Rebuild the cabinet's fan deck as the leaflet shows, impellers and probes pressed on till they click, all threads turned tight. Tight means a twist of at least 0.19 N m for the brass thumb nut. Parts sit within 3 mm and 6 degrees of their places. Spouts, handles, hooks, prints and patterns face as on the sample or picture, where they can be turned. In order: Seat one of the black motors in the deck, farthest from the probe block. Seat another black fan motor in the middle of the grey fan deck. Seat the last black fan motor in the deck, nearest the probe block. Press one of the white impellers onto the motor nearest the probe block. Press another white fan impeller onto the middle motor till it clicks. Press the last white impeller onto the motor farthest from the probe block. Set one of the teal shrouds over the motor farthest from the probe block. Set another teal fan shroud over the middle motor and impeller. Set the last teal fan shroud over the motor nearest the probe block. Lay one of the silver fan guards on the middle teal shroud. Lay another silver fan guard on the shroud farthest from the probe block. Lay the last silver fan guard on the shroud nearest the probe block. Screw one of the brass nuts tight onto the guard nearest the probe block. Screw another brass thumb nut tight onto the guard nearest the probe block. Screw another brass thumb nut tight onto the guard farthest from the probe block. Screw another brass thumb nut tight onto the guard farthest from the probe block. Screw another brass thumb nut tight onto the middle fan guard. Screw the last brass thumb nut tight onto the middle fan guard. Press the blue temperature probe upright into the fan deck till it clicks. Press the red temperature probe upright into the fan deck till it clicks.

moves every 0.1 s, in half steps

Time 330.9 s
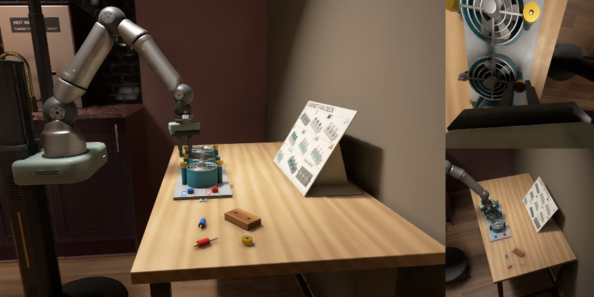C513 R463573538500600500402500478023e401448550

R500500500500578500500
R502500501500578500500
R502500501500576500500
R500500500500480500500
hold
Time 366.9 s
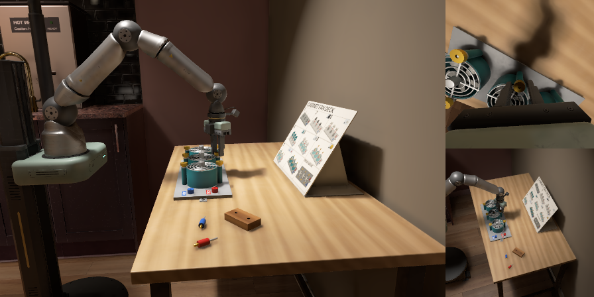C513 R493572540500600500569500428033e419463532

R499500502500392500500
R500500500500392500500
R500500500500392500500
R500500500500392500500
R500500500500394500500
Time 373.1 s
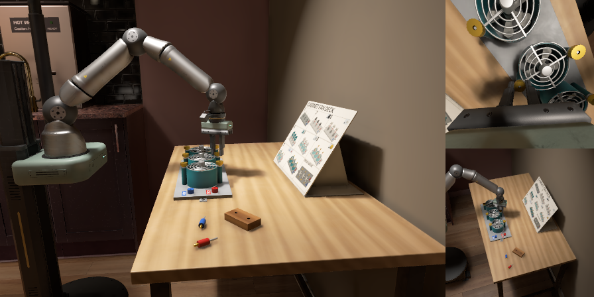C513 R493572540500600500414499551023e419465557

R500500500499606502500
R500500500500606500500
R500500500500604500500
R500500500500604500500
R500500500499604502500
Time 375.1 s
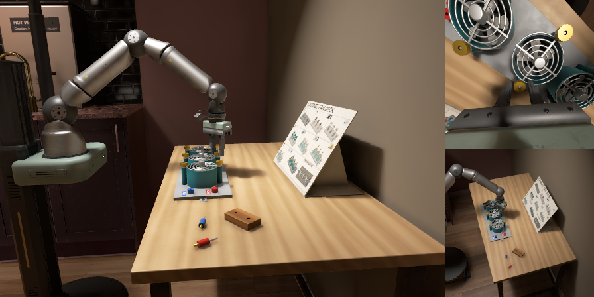C513 R493573540499600500428499570033e419466560

R502500501501396498500
R500498500501396498500
R498500499500396500500
R500500500500396500500
R502500501502402501500
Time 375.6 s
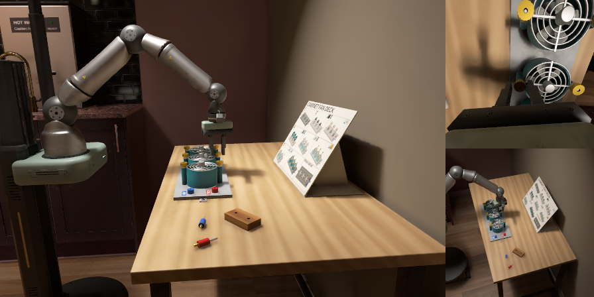C513 R493572541500600500405500469033e419464551

R501500498500440500500
R500500500500480500500
hold
R500500500500500500467
hold
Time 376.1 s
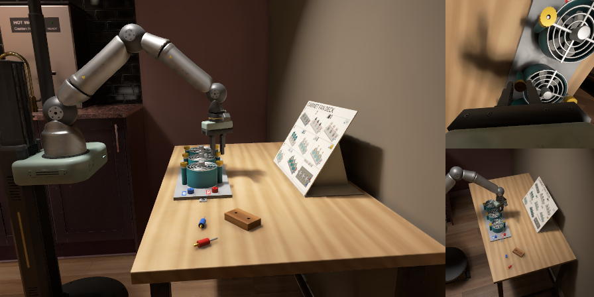C513 R493572541500600500412500452027e419463548

hold
hold
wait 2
R500500500500534500500
R500500500500568500500
R500500500500578500500
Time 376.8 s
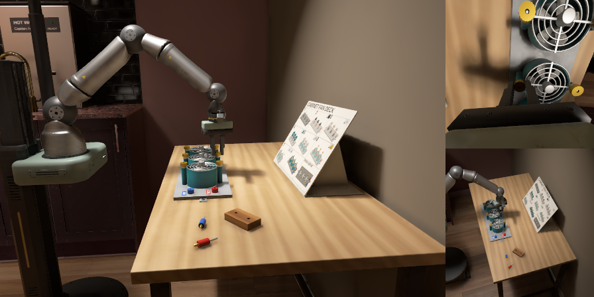C513 R493572540500600500401500483023e419464550

R502500501500578500500
R502500501500578500500
R502500501500576500500
R501500498500558500500
R500500500500482500500
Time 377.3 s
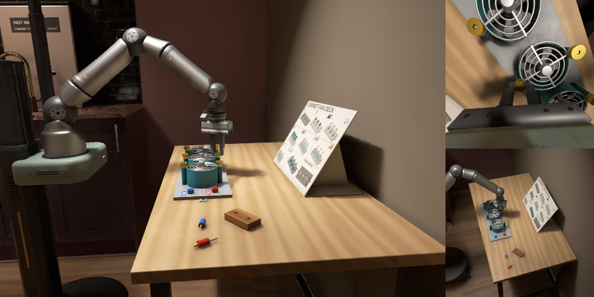C513 R493572541500600501409499541023e419465557

R500500500
hold
hold
hold
R500500500500518500500
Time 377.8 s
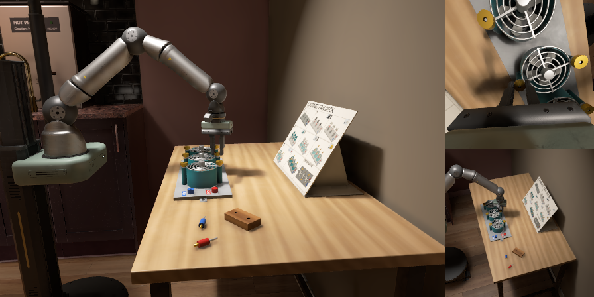C513 R493572541500600501404500527023e419465555

R500500500500534500500
R500500500500528500500
hold
hold
R500500500500504500510
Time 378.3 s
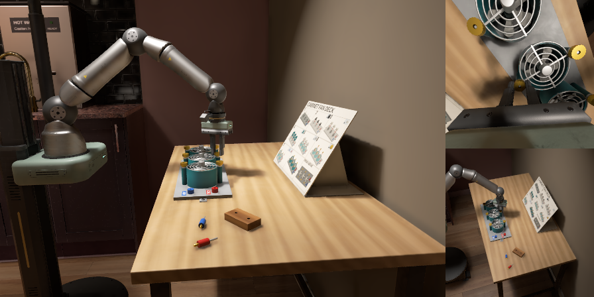C513 R493572541500600501409500541023e419465557

hold
hold
hold
R499478494
R498456485497498501500
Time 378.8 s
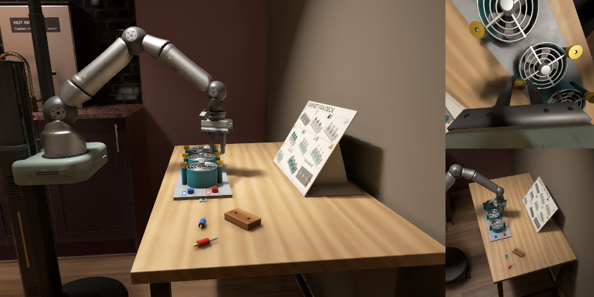C513 R493571540500600501409499542033e418464556

R497452453490496501500
R493462420483492504500
R493482399479492503500
R492500393476492504500
R490510392477490507500
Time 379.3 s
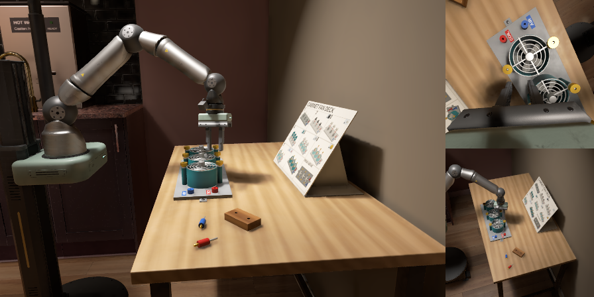C513 R491563516497598483406504535033e417463553

R490510388478490505495
R491508390476492504500
R490508392475492506500
R492508393477490507500
R491508390478490505500
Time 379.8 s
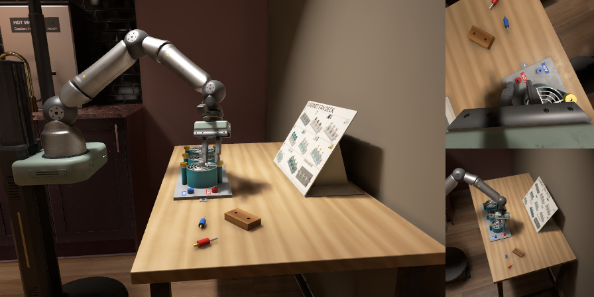C513 R489566488495593464404505527028e423468549

R491506390478492505500
R492508393477492507500
R492508393477492507500
R490506392477492507500
R490506392478492509500
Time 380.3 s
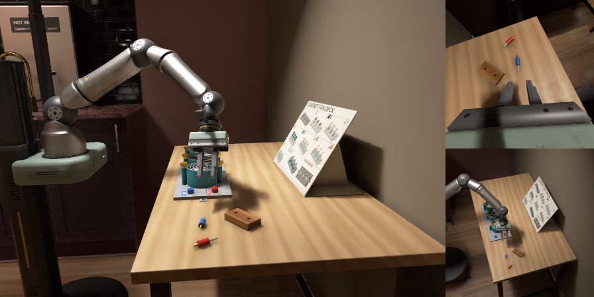C513 R486568455492582443402503517028e430477542

R492510393478492509500
R493526401479494508500
R492538415482494505500
R495542447488496504500
R498536477
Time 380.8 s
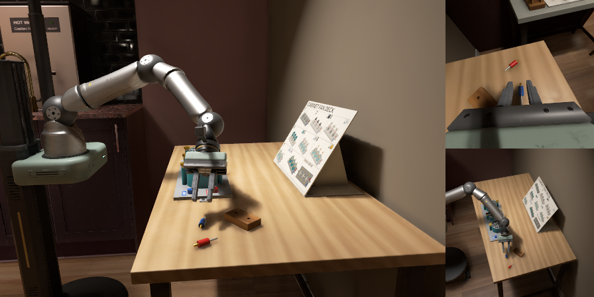C513 R485576434491571431401499512028e437491535

R500524496
R500512500
hold
hold
hold
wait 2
